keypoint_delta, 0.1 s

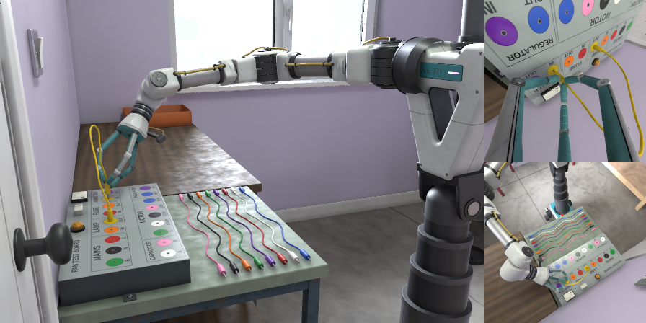R -360 369 1061, -32 70 -64, -30 -71 -63, 10, tips 0 -20 199, 7 0 196, -6 0 196. Base. Camera 474, 0 29 96, 100 1 0

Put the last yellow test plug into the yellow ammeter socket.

R500508501502503503500497497t500500500i484498494m515498494 B500500500
